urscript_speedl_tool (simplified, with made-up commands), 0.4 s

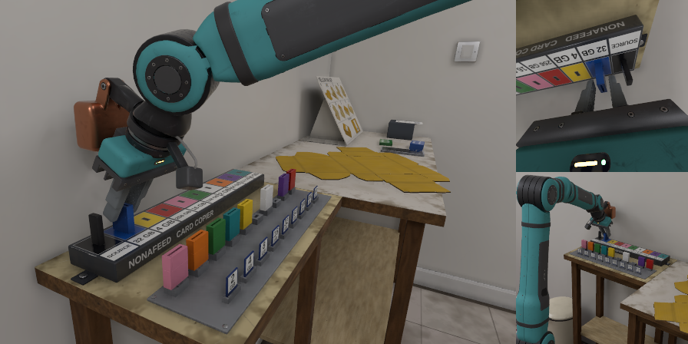R -191 191 433, -46 86 22, -43 -1 -90, 25. Camera 258, 1 29 96, 100 -4 0

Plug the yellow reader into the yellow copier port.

speedl(in_tool([-0.032, -0.008, -0.075, 0.21, 0.00, 0.35]), a=5)
rq_move(196)
